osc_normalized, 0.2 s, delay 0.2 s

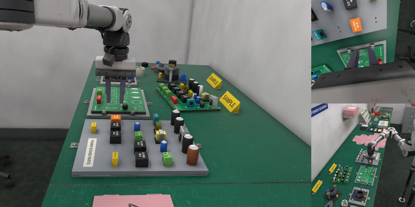R 622 16 51, 0 0 -100, -100 0 0, 27. Base. Camera 620 -818 342, 14 93 -34, 99 -12 7

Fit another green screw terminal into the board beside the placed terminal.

[0.103, -0.293, -0.003, 0.000, 0.000, 0.000, 0.51, 0.000, 0.000, 0.000]
